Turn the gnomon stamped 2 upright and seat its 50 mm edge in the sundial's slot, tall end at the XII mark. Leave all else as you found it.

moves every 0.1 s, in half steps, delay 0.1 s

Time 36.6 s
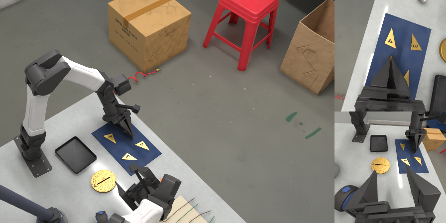C553 R489815421448552568568476570075 L493839476542583462438495422002

L486468462508534501500
L479472446511548504500
L473476433512558505500
L471480427511564504500
L468488427511566504500
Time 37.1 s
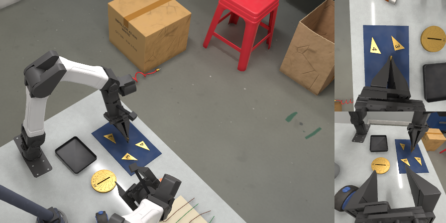C553 R489815421448552568568476570075 L489832465526586456416498446002

L464492428510568502500
L462494429510566502500
L462496429507566502500
L462498429505568503500
L462500432504568502500
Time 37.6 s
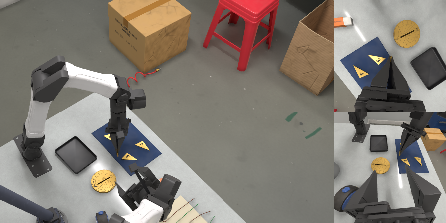C553 R489815421448552568568476570075 L480830446498590456400499503002

L460502436503568503500
L459506438503568503500
L459508441501568504500
L461510446498564504500
L463514455498560504500
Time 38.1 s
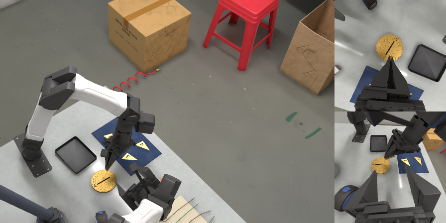C553 R489815421448552568568476570075 L472831433476590463413497550002

L468516464498550504500
L476516473498540504500
L486514483500526503500
L492512491
L495510497
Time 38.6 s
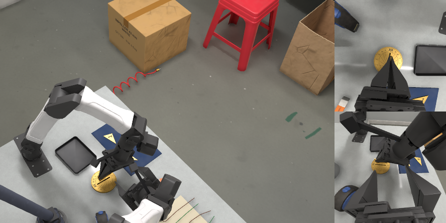C553 R489815421448552568568476570075 L466834426464589472434496575002

L497508500
L498506501500502500500
hold
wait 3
L497508500501500502500
L495514497
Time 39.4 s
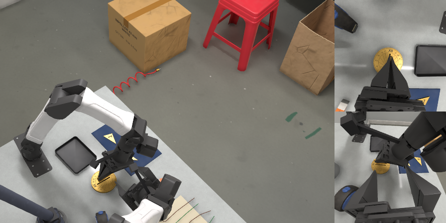C553 R489815421448552568568476570075 L466835425463589472434496575002

L496514498
L499512498
L500510500
L500508500
L500508500
